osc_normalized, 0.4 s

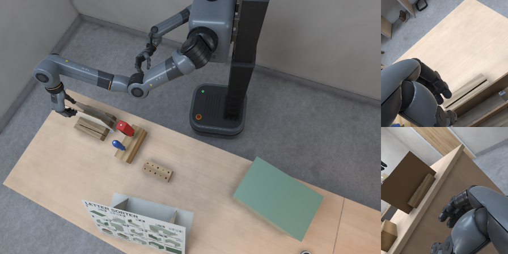R 459 62 30, -33 94 -13, 94 31 -18, 36, tips 17 21 124, 26 73 125, 6 73 124, -15 73 121. L 659 438 241, -7 -26 -96, -22 -94 27, 21, tips 17 -28 124, 25 -65 125, 6 -65 125, -14 -65 121. Base. Camera -49 756 1094, 14 -32 -94, -98 -17 -9

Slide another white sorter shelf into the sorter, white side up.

[0.000, 0.000, 0.000, 0.000, 0.000, 0.000, 0.25, 0.000, 0.000, 0.000, 0.000, 0.000, 0.000, 0.000, 0.000, 0.000, 0.000, 0.000, 0.000, -0.007, 0.009, -0.195, 0.000, 0.000, 0.000, 0.57, 0.000, 0.000, 0.000, 0.000, 0.000, 0.000, 0.000, 0.000, 0.000, 0.000, 0.000, 0.000, 0.000, 0.000, 0.000]
